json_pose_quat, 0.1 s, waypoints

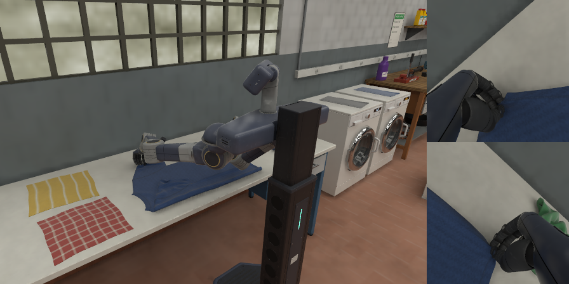R 612 -265 827, 2 0 -100, 100 0 2, 0, tips 17 48 121, 21 59 126, 4 54 125, -12 49 122, -28 51 109. L 743 228 815, 5 0 -100, -100 0 -5, 0, tips 16 -47 120, 21 -60 125, 4 -57 124, -13 -56 122, -28 -58 109. Base. Camera -694 850 1611, 72 -57 -40, -62 -78 0
{"right": {"position": [0.612, -0.265, 0.827], "rotation": [0.008, 0.706, 0.708, 0.005], "gripper": 0.000, "thumb": [0.017, 0.048, 0.121], "index": [0.021, 0.059, 0.126], "middle": [0.004, 0.054, 0.125], "ring": [-0.012, 0.049, 0.122], "little": [-0.028, 0.051, 0.109]}, "left": {"position": [0.743, 0.228, 0.815], "rotation": [0.016, -0.706, 0.707, -0.017], "gripper": 0.000, "thumb": [0.016, -0.047, 0.120], "index": [0.021, -0.060, 0.125], "middle": [0.004, -0.057, 0.124], "ring": [-0.013, -0.056, 0.122], "little": [-0.028, -0.058, 0.109]}, "base": [0.000, 0.000, 0.000]}

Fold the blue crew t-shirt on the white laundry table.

{"right": {"position": [0.612, -0.265, 0.826], "rotation": [0.007, 0.706, 0.708, 0.009], "thumb": [0.019, 0.071, 0.108], "index": [0.020, 0.037, 0.117], "middle": [0.004, 0.046, 0.120]}, "left": {"position": [0.742, 0.229, 0.812], "rotation": [0.017, -0.707, 0.707, -0.016], "thumb": [0.019, -0.069, 0.108], "index": [0.020, -0.042, 0.118], "middle": [0.004, -0.050, 0.121], "ring": [-0.013, -0.054, 0.122], "little": [-0.027, -0.056, 0.109]}, "base": [0.001, 0.000, 0.000]}
